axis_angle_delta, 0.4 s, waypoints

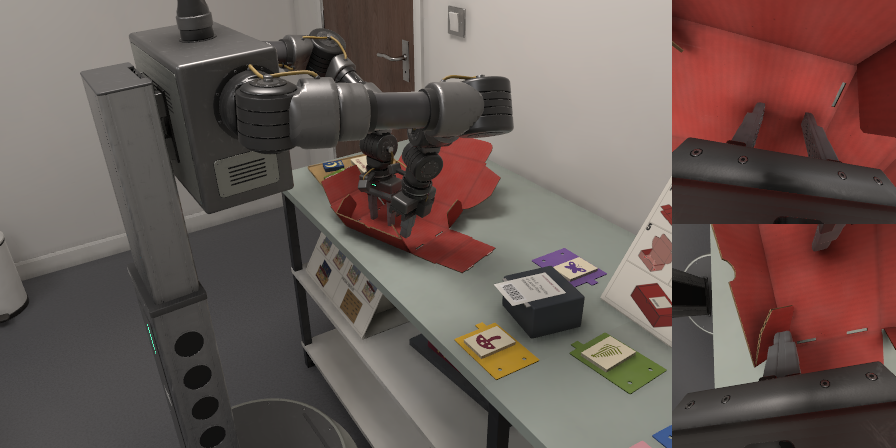R 447 -71 53, -7 25 -97, 96 28 0, 0. L 476 82 15, 0 0 -100, -28 96 0, 50. Base. Camera -273 -1158 809, 39 78 -48, 87 -48 -8

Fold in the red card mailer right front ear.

right position: 1.0 -1.8 1.5; rotation: 0.99 0.11 -0.11 0.2; gripper: 0.0
left position: -0.1 0.1 -0.6; rotation: -0.63 0.76 0.14 0.4; gripper: 5.0
base: 0.0 0.0 -0.1
